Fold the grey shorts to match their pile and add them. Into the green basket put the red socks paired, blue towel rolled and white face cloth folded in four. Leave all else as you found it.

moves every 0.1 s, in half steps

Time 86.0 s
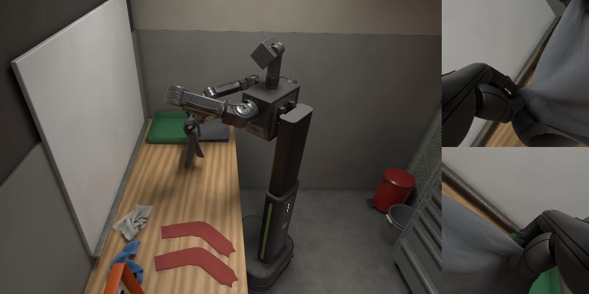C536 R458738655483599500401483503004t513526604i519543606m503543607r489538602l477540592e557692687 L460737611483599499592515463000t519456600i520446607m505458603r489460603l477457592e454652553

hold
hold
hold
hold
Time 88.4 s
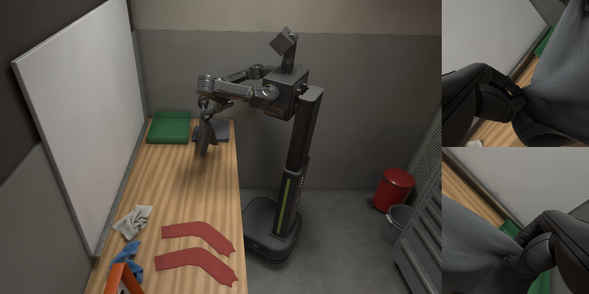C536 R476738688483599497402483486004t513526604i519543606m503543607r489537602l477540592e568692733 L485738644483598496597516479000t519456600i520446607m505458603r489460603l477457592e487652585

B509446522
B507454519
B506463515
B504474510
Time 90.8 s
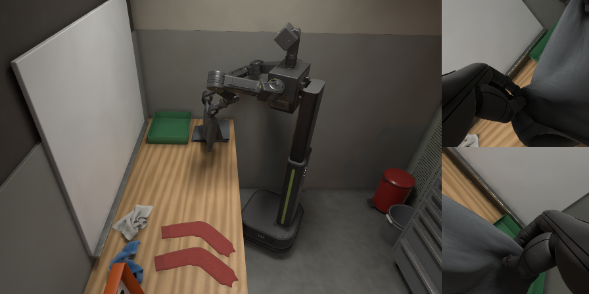C536 R481738699483599496403483481004t514526604i519543606m503543607r489537602l477540592e570692752 L492738656483598495598516485000t519456600i520446607m505458603r489460603l477457592e500652599

hold
hold
hold
hold
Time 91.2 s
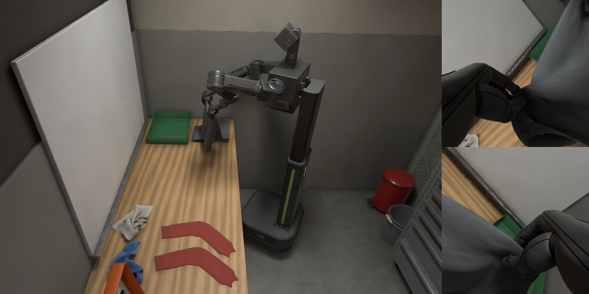C536 R481738699483599496403483481004t514526604i519543606m503543607r489537602l477540592e570692752 L492738656483598495598516485000t519456600i520446607m505458603r489460603l477457592e500652599

hold
hold
hold
hold
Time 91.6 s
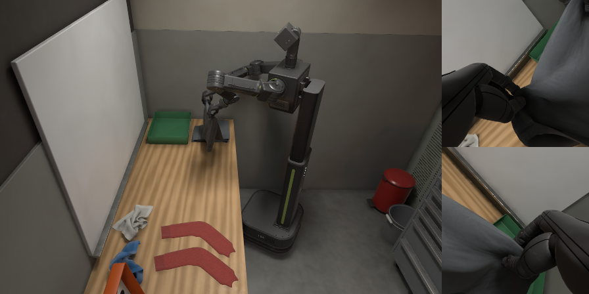C536 R481738699483599496403483481004t514526604i519543606m503543607r489537602l477540592e570692752 L492738656483598495598516485000t519456600i520446607m505458603r489460603l477457592e500652599

hold
hold
hold
hold
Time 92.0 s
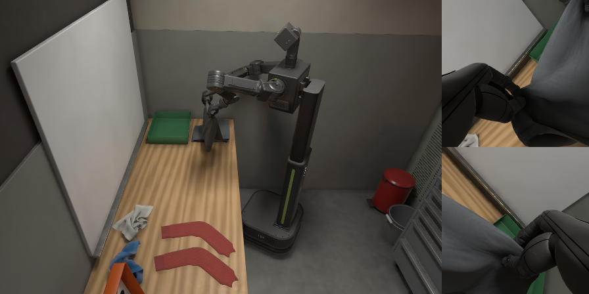C536 R481738699483599496403483481004t514526604i519543606m503543607r489537602l477540592e570692752 L492738656483598495598516485000t519456600i520446607m505458603r489460603l477457592e500652599

hold
hold
hold
hold
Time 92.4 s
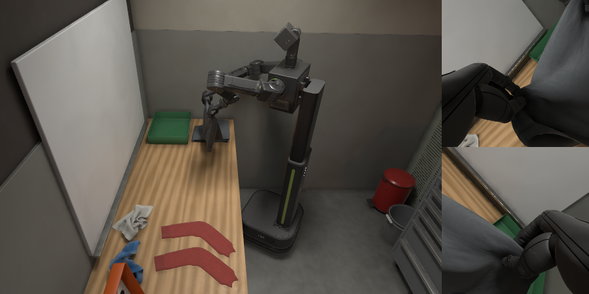C536 R481738699483599496403483481004t514526604i519543606m503543607r489537602l477540592e570692752 L492738656483598495598516485000t519456600i520446607m505458603r489460603l477457592e500652599

hold
hold
hold
hold
hold
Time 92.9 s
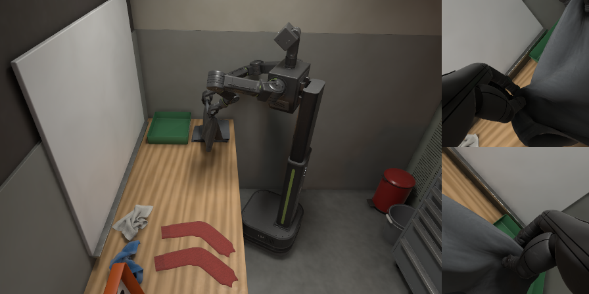C536 R481738699483599496403483481004t514526604i519543606m503543607r489537602l477540592e570692752 L492738656483598495598516485000t519456600i520446607m505458603r489460603l477457592e500652599

hold
hold
hold
R500496510500502500500 L498496510500502500500
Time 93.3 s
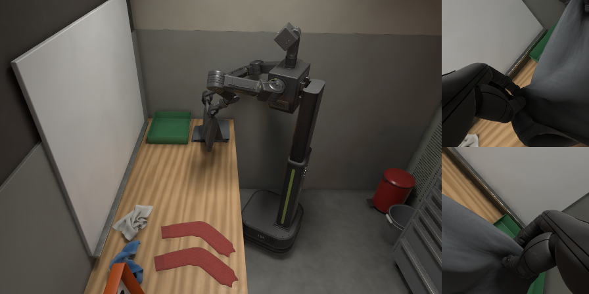C536 R481738699484599496403483481004t514526604i519543606m503543607r489537602l477540592e570692752 L492738656483598495598516485000t519456600i520446607m505458603r489460603l477457592e500652599

R495494522500504500500 L489494522500504500500
R489490538500506502500 L481492535500506502500
R484490547500508502500 L474490547500508502500
R482488553500508502500 L472488553502508502500
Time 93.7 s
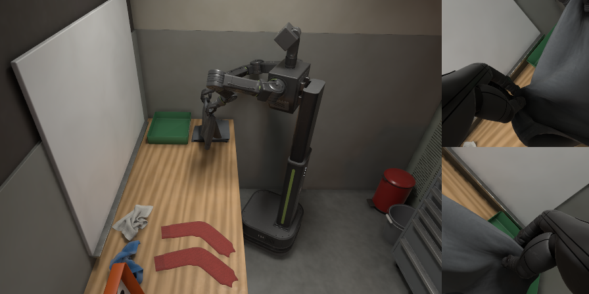C536 R478737705483598497403483484004t514526604i519543606m503543607r489537602l477540592e571691753 L488737662483598496597516481000t519456600i520446607m505458603r489460603l477457592e499652602

R482488555502508502500 L470488555502508502500e499492532
R482488555502508502500 L470490553502508502500e501490536
R482490555502510502500 L468490553502510502500
R480492555500510502500 L468492555502510502500
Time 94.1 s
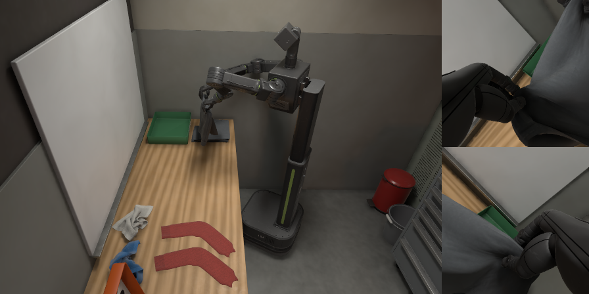C536 R474735715482598498402482489004t513526604i519543606m503543607r489537602l477540592e571690755 L483735671482598498596517477000t519456600i520446607m505458603r489460603l477457592e499650608

R480494555500510502500 L468492555502510502500
R480494555502510502500 L468494553502510500500
R482496555502510502500 L468496553502510502500
R482496553500510502500 L466496553502510502500e493528518
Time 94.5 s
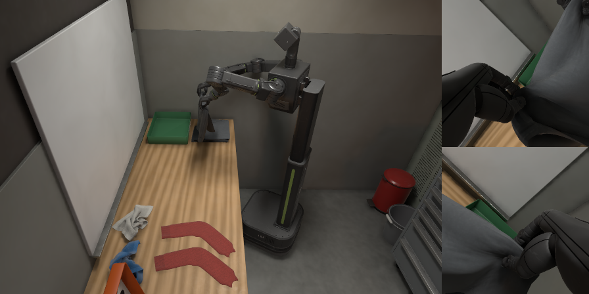C536 R470735724481598500402481494004t513526604i519543606m503543607r489537602l477540592e571689755 L476735681481598499594518471000t519456600i520446607m505459603r489460603l477457592e499651612

R480496553500508502500 L468496553500508502500e491540518
R480498553500508502500 L468498551500508502500e491544516
R480500553500510502500 L466500551500510502500
R482500553498510502500 L466502551500510502500
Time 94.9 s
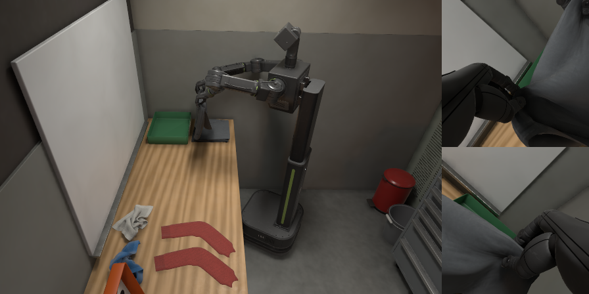C536 R466735734481598500402481499004t513526604i519543606m503543607r489537602l477540592e570688754 L470735690481598499592518466000t519456600i520446607m505459603r489460603l477457592e498657615

R482500553498510502500 L466502553498510502500
R482502553498510502500 L466502553498510502500
R480502551498510502500 L466502551500510502500
R482504549500510502500 L468504547500508502500
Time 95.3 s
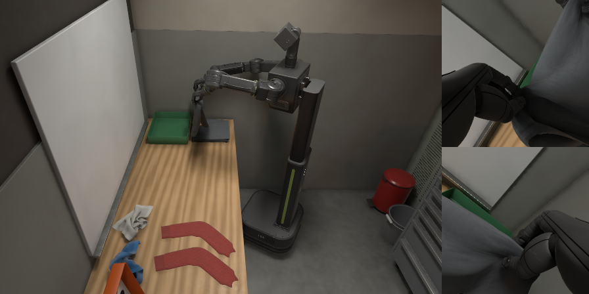C536 R462736743480598499402480505004t513526604i519543606m503543607r489537602l477540592e569689752 L464736699480598499590518461000t519456600i520446607m505459603r489460603l477457592e498660622

R484504543500508502500 L472504543500508502500
R489502534500506502500 L477502535500506502500e507512536
R493502526500506502500 L485502525500506502500e507506532
R497500516 L491498514e505502522
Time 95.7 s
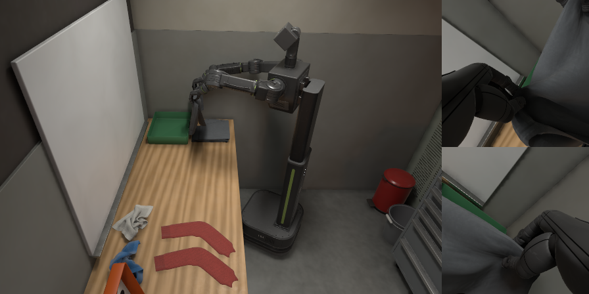C536 R460737749479598500403479509004t513526604i519543606m503543607r489537602l477540592e567689750 L460737705479598499589518457000t519456600i520446607m505459603r489460603l477457592e499662628

Le502506510
hold
hold
hold
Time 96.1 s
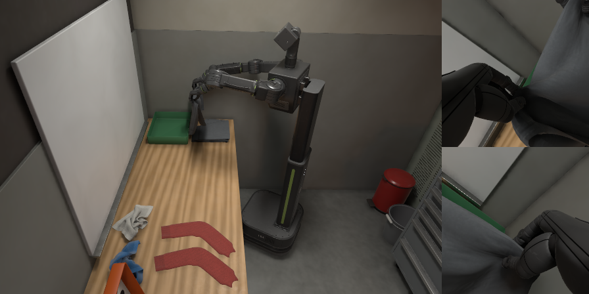C536 R459737750479598500403479509004t513527604i519543606m503543607r489537602l477540592e566689749 L459737705479598500588519457000t519456600i520446607m505459603r489460603l477457592e499662628

hold
hold
hold
R506494496 L504498496
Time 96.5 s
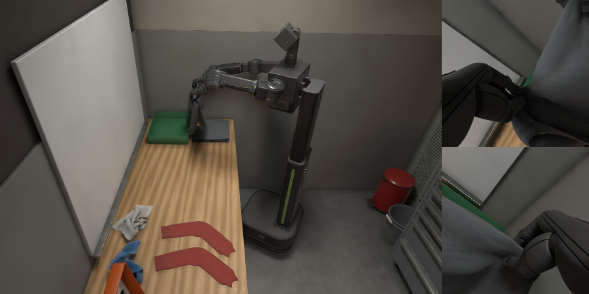C536 R459737750479598500403479509004t513527604i519543606m503543607r489537602l477540592e566689749 L459737705479598500588519457000t519456600i520446607m505459603r489460603l477457592e499662628

hold
hold
hold
hold
hold
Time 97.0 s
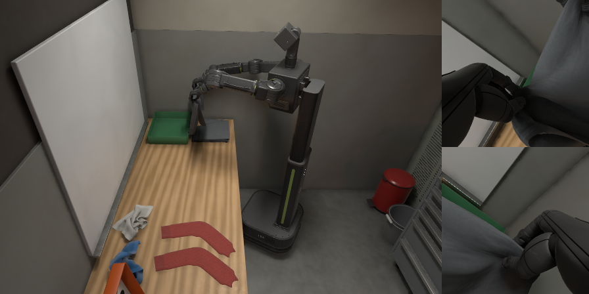C536 R460736750479598500403479509004t513527604i519543606m503543607r489537602l477540592e566689750 L459737705479598500588519457000t519456600i520446607m505459603r489460603l477457592e499662628

hold
hold
hold
hold
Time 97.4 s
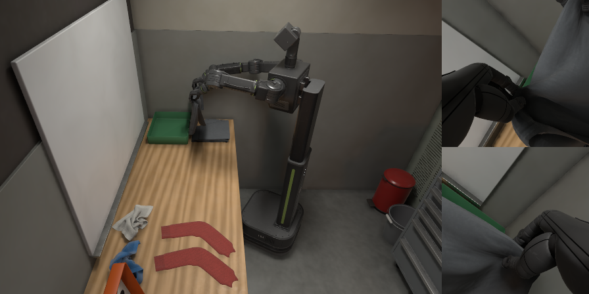C536 R460737749479598500403479509004t513527604i519543606m503543607r489537602l477540592e566689750 L459737705479598500588519457000t519456600i520446607m505459603r489460603l477457592e499662628

hold
hold
hold
hold
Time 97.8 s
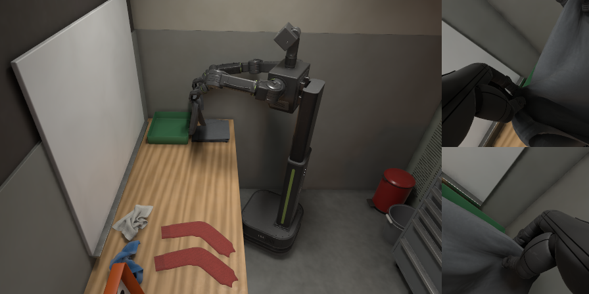C536 R460737749479598500403479509004t513527604i519543606m503543607r489537602l477540592e566689750 L459737705479598500588519457000t519456600i520446607m505459603r489460603l477457592e499662628

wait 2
R508506496 L506506498
R514516497498500502500e504506502 L510516498500500502500e498524502
R520532497e510516504 L516530501500502502500e496540502
R524540499500500504500e516520509 L522540501500502504500
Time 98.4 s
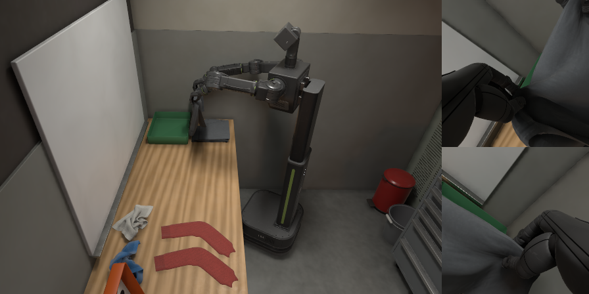C536 R461740749478598499403479509004t513527604i519543606m503543607r489537602l477540592e568690750 L461740705478598500588519457000t519456600i520446607m505459603r489460603l477457592e499665628

R528544499500500506500e520524513 L526544499500502504500
R530544497500500506500e522526513 L528544499500502506500
R532544497500500506500 L530544499500502506500
R534542497500500508500 L532542499500504508500
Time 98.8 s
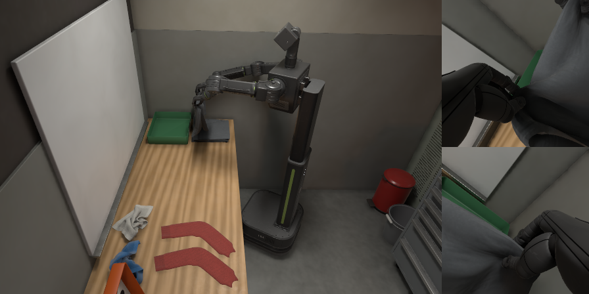C536 R465748749475597500404475509004t513527604i519543606m503543607r489537602l477540592e572694753 L465748705475597500587522456000t519456600i520446607m505459603r489460603l477457592e499670629

R536542497500500508500 L534544499498504508500
R536540497500500508500 L534542497498504508500
R538540498500500508500 L536542499498504508500
R538540498500500508500 L536540497500504508500
